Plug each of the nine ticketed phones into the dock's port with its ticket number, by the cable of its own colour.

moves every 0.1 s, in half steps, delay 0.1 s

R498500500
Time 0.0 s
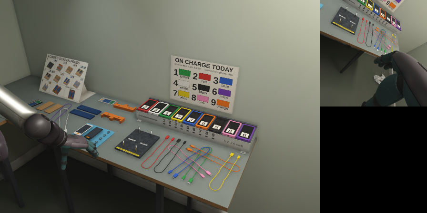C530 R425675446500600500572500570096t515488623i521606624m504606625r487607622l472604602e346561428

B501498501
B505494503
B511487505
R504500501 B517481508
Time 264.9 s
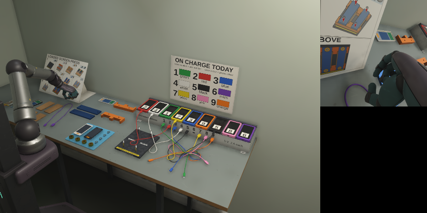C530 R343741683501600500596500527006t518532606i518562608m506544574r490540566l479539560e308646596

R500504498
hold
hold
hold
R501516496
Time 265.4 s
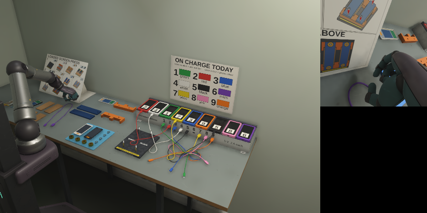C530 R343743683501600500596500527006t518532606i518562608m506544574r490540566l479539560e308647596

R501532496
R501544496500500502500
R500540498
R500532498
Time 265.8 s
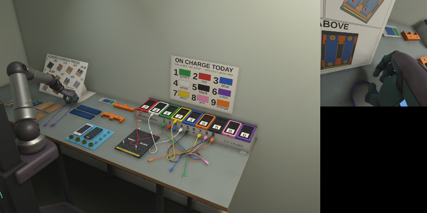C530 R343748683500600500596500527006t518532606i518562608m506544574r490540566l479539560e307649598

R500524498
hold
hold
hold
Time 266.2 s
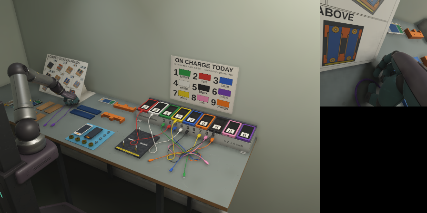C530 R343752683500600500596500527006t518532606i518562608m506544574r490540566l479539560e306651599

Rt499504500i500495500
hold
Rt500504500
Ri500495500
hold
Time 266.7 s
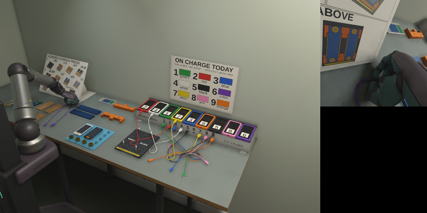C530 R343752683500600500596500527000t517536607i518558607m507544574r490540566l479539560e306651599

Rt500497500i501496501
Rt500497500i500498500
Rt501504497i501496497m500500499r500500499l500500499
Rt501514493i502489493m500500497r500500497l500500497
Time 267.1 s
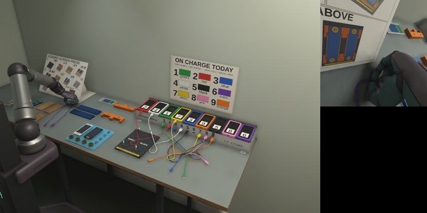C530 R343752683500600500596500527000t518536606i519553607m507544574r490540566l479539559e306651599

Rt503520487i504484488m500500497
Rt503521487i504483488m500500497r500500497l501500497
Rt503521486m500500497r500500497
Ri504482487m500500497r500500497l501501498
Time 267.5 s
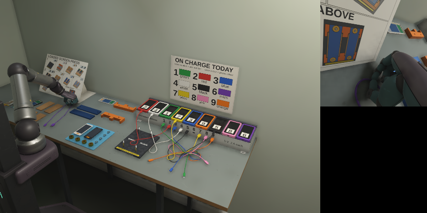C530 R343752683500600500596500527000t518539606i519551606m507544571r491540562l479540556e306651599

Rt503522485i504481486m500500497r500500497l500500498
Rm500500497r500500497l500500498
Rt503523484m500500497l500500498
R500498498i504480484m500500497r499501498l500501498
